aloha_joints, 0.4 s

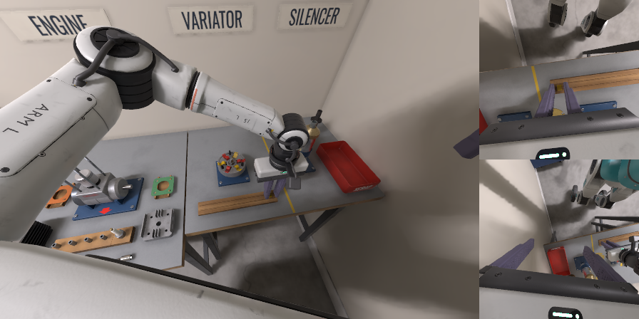R joints -9 130 29 102 -48 94 -152, 371 -347 1173, 0 0 -100, 0 100 0, 128. L joints 101 1 -116 88 -77 66 -77, 419 -36 864, 0 0 -100, -38 92 0, 23. Torso joints 371. Base. Head 11 49. Camera 146 15 1336, 64 13 -76, 20 -98 0
[1.757, 0.024, -2.023, 1.528, -1.346, 1.145, -1.337, 0.18, -0.164, 2.267, 0.499, 1.789, -0.840, 1.647, -2.656, 1.00, 0.371, 0.000, 0.000, 0.000, 0.199, 0.861]

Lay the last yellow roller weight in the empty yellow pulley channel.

[1.741, 0.021, -2.036, 1.524, -1.361, 1.128, -1.319, 0.18, -0.164, 2.267, 0.499, 1.789, -0.840, 1.647, -2.656, 1.00, 0.371, 0.000, 0.000, 0.000, 0.197, 0.860]
